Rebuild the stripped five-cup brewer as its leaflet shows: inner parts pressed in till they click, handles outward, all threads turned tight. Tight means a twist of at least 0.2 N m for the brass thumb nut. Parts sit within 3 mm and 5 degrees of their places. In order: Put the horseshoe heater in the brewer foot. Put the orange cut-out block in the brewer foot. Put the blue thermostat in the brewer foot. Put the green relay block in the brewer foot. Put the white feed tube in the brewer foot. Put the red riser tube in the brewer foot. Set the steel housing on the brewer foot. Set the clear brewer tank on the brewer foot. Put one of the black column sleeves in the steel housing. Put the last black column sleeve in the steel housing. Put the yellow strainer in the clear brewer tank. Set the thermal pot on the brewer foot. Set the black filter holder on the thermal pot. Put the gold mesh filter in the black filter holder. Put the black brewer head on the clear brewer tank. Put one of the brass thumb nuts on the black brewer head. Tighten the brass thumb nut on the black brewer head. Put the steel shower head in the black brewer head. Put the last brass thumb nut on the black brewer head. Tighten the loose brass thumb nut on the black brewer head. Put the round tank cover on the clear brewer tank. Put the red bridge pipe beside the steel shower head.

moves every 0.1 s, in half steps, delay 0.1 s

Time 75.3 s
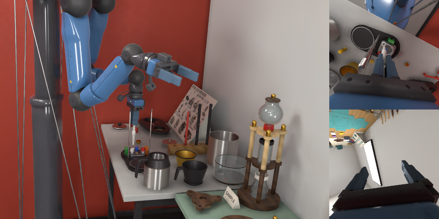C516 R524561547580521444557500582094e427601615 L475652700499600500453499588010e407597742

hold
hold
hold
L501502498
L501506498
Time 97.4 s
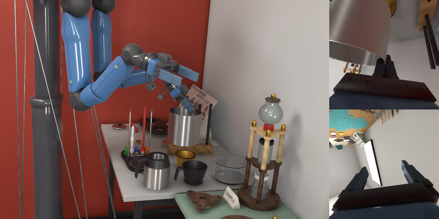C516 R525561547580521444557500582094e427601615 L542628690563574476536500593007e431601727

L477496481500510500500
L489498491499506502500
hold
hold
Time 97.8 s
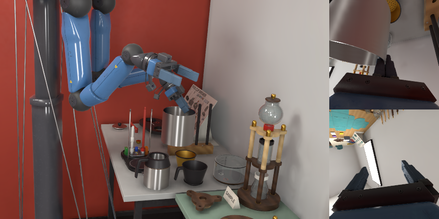C516 R525561547580521444557500582094e427601615 L538628687561574472543499590007e428601728

hold
L497498500 B500501501
B501506510
L499498502497500500500 B503515525
B504526541
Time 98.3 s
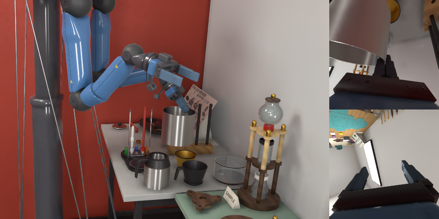C516 R525562548580521444557500582094e428601616 L538628687561574472543499590007e427601729

B505534554
B506539562
L500500510 B506541565
B506539562
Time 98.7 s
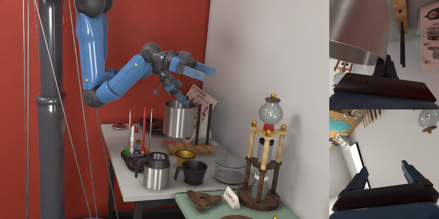C516 R548562582588521458543500590094e440601634 L537628723565574482527500596007e422601745

B505533554
B503524541
B502514525
hold
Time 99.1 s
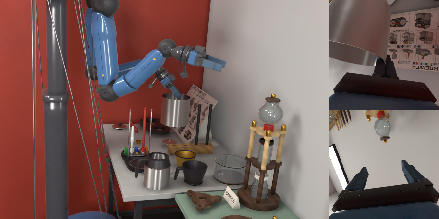C516 R563561621594521472529500596094e450601655 L531628758567574491513501599007e413601762

hold
hold
hold
hold
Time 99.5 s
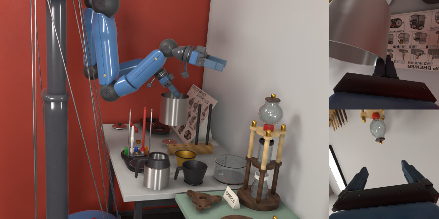C516 R565562625594521475526500597094e450601657 L530628761567574494510500600007e412601763

hold
hold
hold
hold
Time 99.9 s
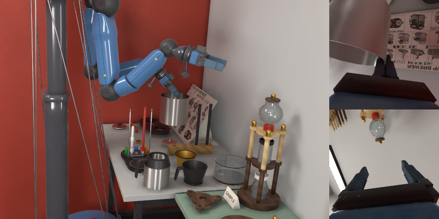C516 R565561627595521475526500597094e450601657 L529628762567574493510500600007e412601763

hold
L498488493500504500500
L492474491498510499500
L487454482497518500500
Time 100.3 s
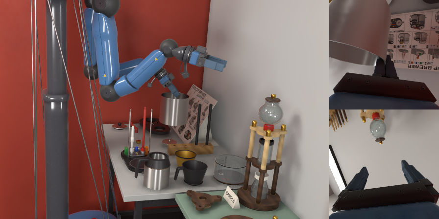C516 R565562626594521475526500597094e450601657 L530628762567574493510500599007e412601763

L481436472499524502500
L478418464500532500500
L474410456498536499500
L472408452498538499500
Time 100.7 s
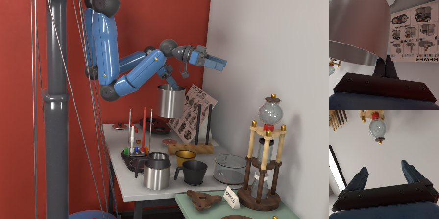C516 R565561626595521475526500597094e450601657 L525614756564574481529500596007e414601763

L469416449500538500500
L462434442498538499500
L454454432498538499500
L444474422500538500500
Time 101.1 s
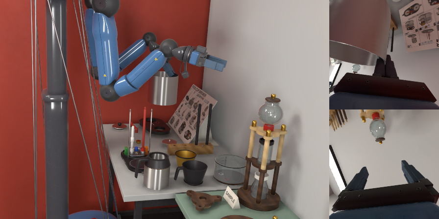C516 R565562626594521475526500597094e450601657 L518597744556574463555500584007e421601764

L439488413499538502500
L436496410499538502500
L438500414499536502500
L448504427497532500500
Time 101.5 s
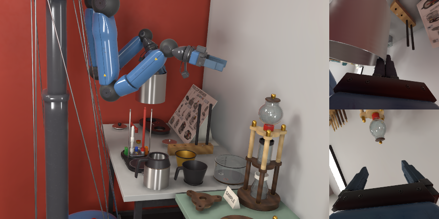C516 R565561626594521475526500597094e450601657 L506593727544574449576499565007e419601763

L460508445497524500500
L473508466499514502500
L485506483499508502500
hold
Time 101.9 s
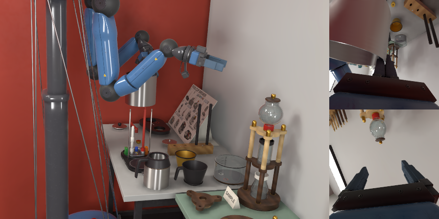C516 R565562626594521475526500597094e450601657 L497595715535574442586499551007e416601763

hold
hold
L497502500
L496508502502500501500
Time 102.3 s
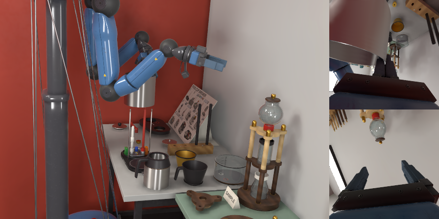C516 R565561626594521475526500597094e450601657 L496595713533574441587499549007e416601763

L495522503
L496538505
L497556503
L496572502
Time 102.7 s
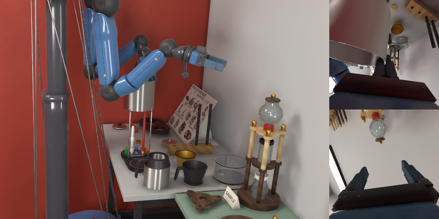C516 R565562626594521475526500597094e450601657 L496602714533574442587499549007e412601764

L497578500
L499578502
L499578502
L499578502
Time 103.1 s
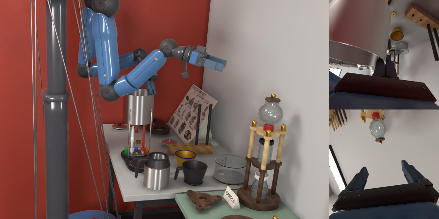C516 R565561626594521475526500597094e450601657 L496617714533574442587499549007e403600766

L497580500
L497578500
L497578500
L499578502
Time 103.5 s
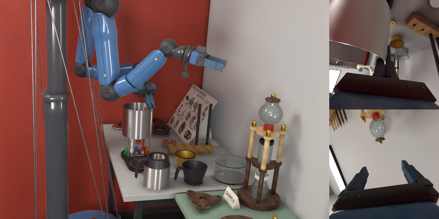C516 R565561626594521475526500597094e450601657 L496636714533574442587499549007e399600767

L499576502
L499568502
L499550502
L499532502
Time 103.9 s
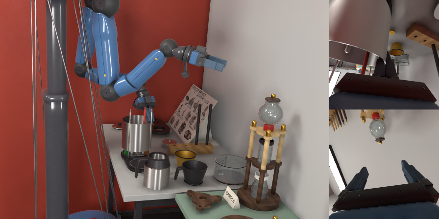C516 R565561626594521475526500597094e450601657 L495654714533574442587499549007e399600767

L499514502
hold
L498498499499498502500
hold
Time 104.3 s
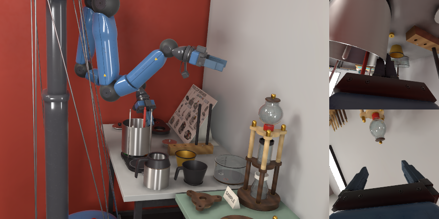C516 R565561626594521475526500597094e450601657 L495657715533574442587499549007e399600767

hold
L500500500
L500504497
L500510497499502502500
L500514497
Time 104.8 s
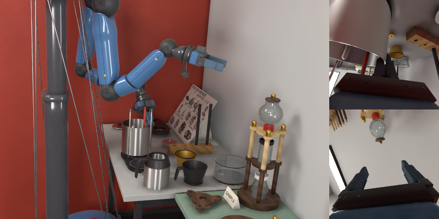C516 R565561626594521475526500597094e450601657 L495658714533574442587499549007e399600767

L501516498
L498518499
L500512500
L500508500
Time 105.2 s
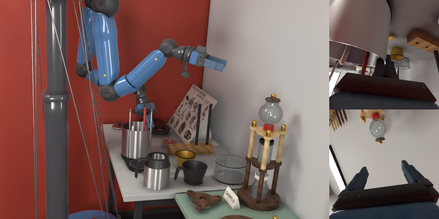C516 R565561626594521475526500597094e450601657 L496661714533574442587500549007e401600767

hold
hold
L497502500500500500510
L497502500500500500506
hold
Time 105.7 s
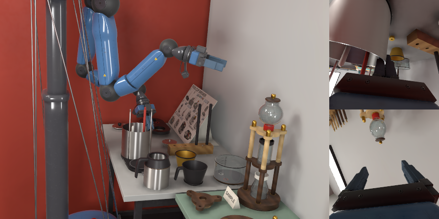C516 R565561626594521475526500597094e450601657 L496663714533574442587500549007e401600767

hold
hold
hold
hold
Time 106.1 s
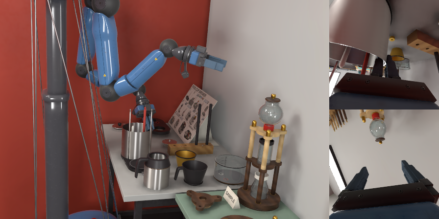C516 R565562626594521475526500597094e450601657 L495663714533574442587500549013e401600767

hold
R502512501500502503500 L500490500
R503528505501506506460 L502476501
R505550509504510511460 L503458503498496499500
R508570512506514515460 L504442508497490497500
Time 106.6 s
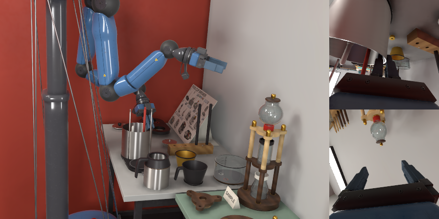C516 R565564626593523473528500596094e449601657 L495661714533574442587500549013e400600767

R510590516508516519500 L508430522495482496500
R512604517508518522460 L513422538492476494500
R512606517510520523460 L519424556491472492500
R511606519510520523469 L524428573491468492500
